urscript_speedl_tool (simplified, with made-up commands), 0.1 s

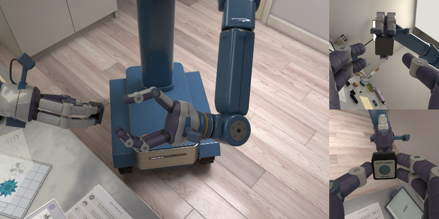R -141 456 362, 92 38 10, 31 -54 -78, 28, tips 0 -22 145, 12 23 146, -12 23 146. L -72 482 369, -92 -37 -14, 21 -76 61, 50, tips 0 34 145, 12 -33 147, -12 -33 147. Camera 745, 0 78 63, 100 0 0

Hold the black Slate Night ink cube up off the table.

right: speedl(in_tool([0.000, 0.000, 0.000, 0.00, 0.00, 0.00]), a=5)
right: rq_move(230)
right: set_thumb([0.000, 0.000, 0.000])
right: set_index([0.000, 0.000, 0.000])
right: set_middle([0.000, 0.000, 0.000])
left: speedl(in_tool([0.000, 0.000, 0.000, 0.00, 0.00, 0.00]), a=5)
left: rq_move(154)
left: set_thumb([0.000, 0.000, 0.000])
left: set_index([0.000, 0.000, 0.000])
left: set_middle([0.000, 0.000, 0.000])
